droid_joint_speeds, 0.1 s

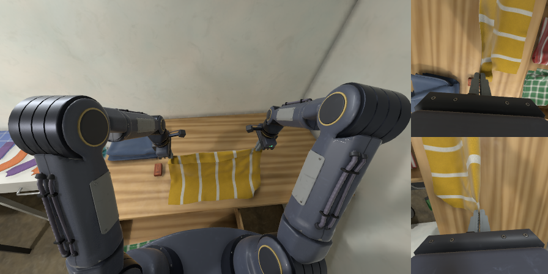R joints -4 31 -22 98 -4 43 -103, 499 -304 979, 10 7 -99, 100 0 10, 2. L joints -31 39 -26 101 2 39 -82, 497 111 978, 10 -11 -99, -100 0 -10, 2. Torso joints 584. Base. Head -6 49. Camera 67 -9 1596, 65 -6 -76, -10 -100 0

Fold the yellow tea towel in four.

[-0.15, -0.42, -0.08, 0.28, -0.16, 0.20, 0.09, 0.99, -0.27, -0.39, -0.10, 0.31, -0.15, 0.14, 0.19, 1.00, 0.000, 0.000, 0.000, 0.00, 0.00, 0.00]
